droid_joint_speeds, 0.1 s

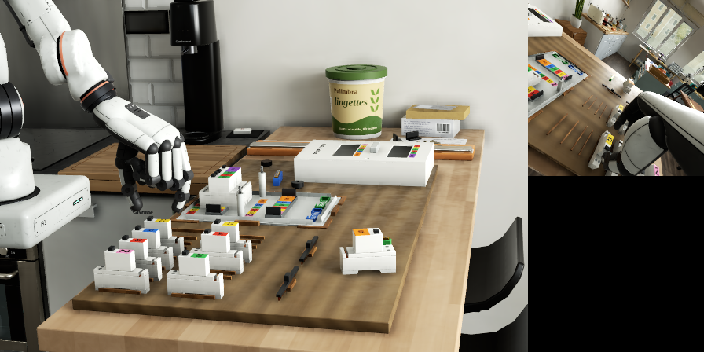R joints 36 -5 133 39 33 -80, 483 -183 120, 0 2 -100, 100 -2 0, 33, tips 21 28 177, 22 104 178, 9 62 105, -14 57 94, -31 56 85. Torso joints 582. Base. Camera 1033 -1577 544, -24 94 -25, 97 24 -4

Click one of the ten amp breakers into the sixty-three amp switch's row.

[0.00, 0.00, 0.00, 0.01, 0.00, -0.01, 0.76, 0.000, 0.000, 0.000, 0.000, 0.000, 0.000, 0.000, 0.000, 0.000, 0.000, 0.000, 0.000, 0.000, 0.000, 0.000, 0.000, 0.000, 0.000, 0.00]
